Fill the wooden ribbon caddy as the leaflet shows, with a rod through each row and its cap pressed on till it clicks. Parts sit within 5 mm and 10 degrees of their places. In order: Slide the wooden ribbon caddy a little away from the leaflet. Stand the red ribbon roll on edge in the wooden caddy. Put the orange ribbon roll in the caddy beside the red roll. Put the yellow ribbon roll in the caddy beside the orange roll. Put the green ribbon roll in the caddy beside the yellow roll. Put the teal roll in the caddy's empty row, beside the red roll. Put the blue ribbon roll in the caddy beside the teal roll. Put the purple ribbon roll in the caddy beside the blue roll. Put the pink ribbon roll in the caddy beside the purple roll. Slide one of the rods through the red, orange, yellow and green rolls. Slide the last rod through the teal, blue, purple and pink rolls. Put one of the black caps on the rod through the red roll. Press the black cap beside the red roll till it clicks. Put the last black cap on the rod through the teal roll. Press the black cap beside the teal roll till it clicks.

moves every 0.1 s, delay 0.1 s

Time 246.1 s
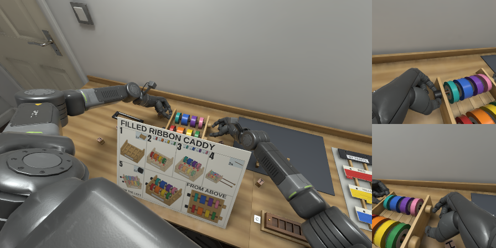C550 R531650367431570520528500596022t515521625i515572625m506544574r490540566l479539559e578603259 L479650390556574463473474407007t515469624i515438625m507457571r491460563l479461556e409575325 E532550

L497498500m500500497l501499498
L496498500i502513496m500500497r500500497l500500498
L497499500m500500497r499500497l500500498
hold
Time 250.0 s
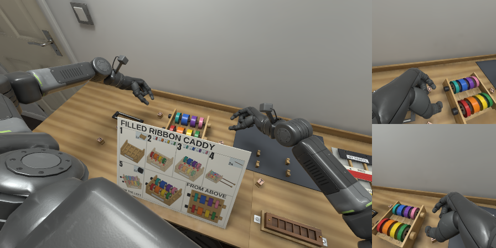C550 R545623355432570520528500596022t515521625i515572625m506544574r490540566l479539559e600598248 L459623388556574463473474407019t515477624i515429626m506457574r490460566l479461559e393558315 E532550

done
